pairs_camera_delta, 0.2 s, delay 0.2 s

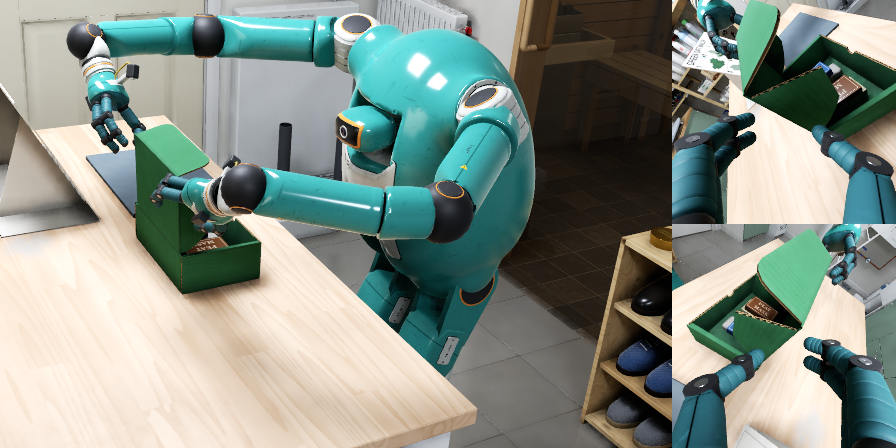R -383 -147 1825, 41 87 -29, -45 -8 -89, 43, tips 0 -30 145, 12 29 147, -12 29 147. L -255 -21 1640, -53 13 84, 72 59 36, 62, tips 0 40 146, 12 -39 147, -12 -39 147. Base. Camera 900, 7 -89 -44

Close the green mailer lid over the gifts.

R: position x=+2 y=-1 z=+1 grip=+1 thumb thumb_x=+0 thumb_y=+0 thumb_z=+0 index index_x=+0 index_y=+0 index_z=+0 middle middle_x=+0 middle_y=+0 middle_z=+0 | L: position x=+1 y=+0 z=+0 rotation rx=+0.0 ry=+0.0 rz=-0.1 grip=+1 thumb thumb_x=+0 thumb_y=+0 thumb_z=+0 index index_x=+0 index_y=-1 index_z=+0 middle middle_x=+0 middle_y=+0 middle_z=+0 | base forward=+0 left=+0 turn_left=+0.0
